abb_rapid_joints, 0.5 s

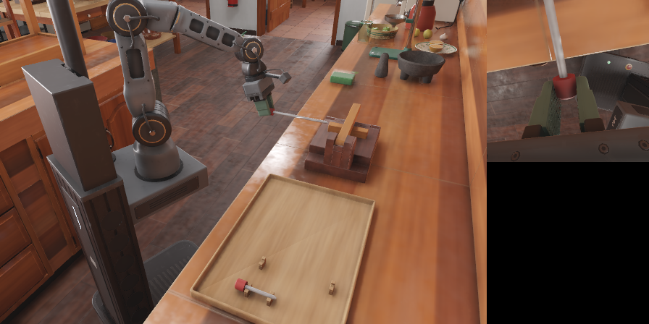R joints 28 -9 126 -16 50 49, 352 -197 136, 12 -30 -95, -92 -39 1, 21. Torso joints 476. Base. Camera -381 -911 643, 55 61 -57, 74 -67 -1
MoveAbsJ [27.5,-8.9,125.9,-16.2,49.7,48.7], vmax, fine, tool0;
g_MoveTo 20.8;
Set_torso [475.7];
Set_base [0.0,0.0,0.0];

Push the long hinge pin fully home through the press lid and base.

MoveAbsJ [10.0,5.1,120.2,-22.0,46.5,71.3], vmax, fine, tool0;
g_MoveTo 0.4;
Set_base [-0.1,0.0,0.0];
